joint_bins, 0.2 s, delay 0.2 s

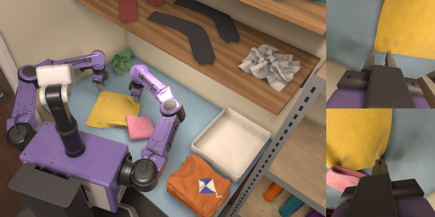R joints 99 9 71 62 -44 -89 -18, 590 -10 47, -1 9 -100, 100 7 0, 4. L joints 103 32 68 73 -47 -96 -19, 604 207 58, -1 2 -100, -100 -8 0, 32. Torso joints 641. Base. Camera -357 -411 1189, 63 16 -76, 30 -95 4

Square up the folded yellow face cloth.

128 128 128 128 128 128 128 0 126 128 127 128 126 133 126 87 128 128 128 128
